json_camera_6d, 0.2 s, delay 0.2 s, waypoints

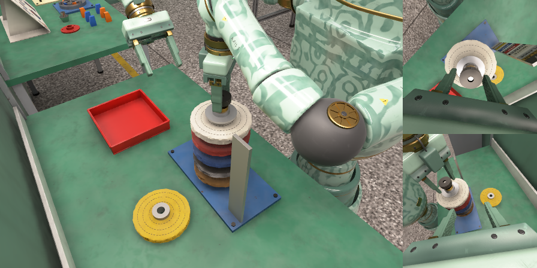R -90 -163 676, 39 92 1, -86 37 -34, 66. L 45 -83 644, 4 71 70, -31 67 -67, 61. Base. Camera 675, -4 -72 -70
{"right": {"position": [-0.090, -0.163, 0.676], "rotation": [0.315, -0.126, -0.940, -0.865, 0.369, -0.340], "gripper": 0.066}, "left": {"position": [0.045, -0.083, 0.644], "rotation": [0.951, 0.190, -0.244, -0.307, 0.674, -0.672], "gripper": 0.061}, "base": [0.000, 0.000, 0.000]}

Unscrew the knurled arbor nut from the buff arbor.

{"right": {"position": [-0.090, -0.163, 0.676], "rotation": [0.316, -0.125, -0.940, -0.861, 0.378, -0.340], "gripper": 0.066}, "left": {"position": [0.045, -0.084, 0.644], "rotation": [0.920, 0.246, -0.306, -0.390, 0.658, -0.644], "gripper": 0.007}, "base": [0.000, 0.000, 0.000]}
